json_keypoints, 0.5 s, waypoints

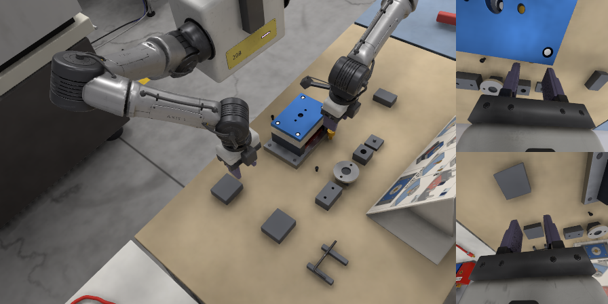R 393 -323 139, 0 0 -100, 0 100 0, 41. L 442 -28 93, -13 -2 -99, -10 99 0, 42. Base. Camera 880 -633 967, -52 30 -80, 65 74 -15
{"right": {"points": [393.8, -323.5, 259.4, 393.5, -353.3, 139.3, 393.5, -292.7, 139.6]}, "left": {"points": [458.0, -25.7, 212.1, 438.9, 2.9, 93.1, 445.4, -58.7, 93.3]}, "base": [0.0, 0.0, 0.000]}

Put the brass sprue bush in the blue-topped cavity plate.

{"right": {"points": [393.7, -323.7, 259.5, 393.3, -353.4, 139.4, 393.3, -292.9, 139.7]}, "left": {"points": [458.8, -27.9, 157.8, 440.0, 1.8, 39.0, 445.9, -59.8, 38.7]}, "base": [0.0, -0.2, 0.000]}
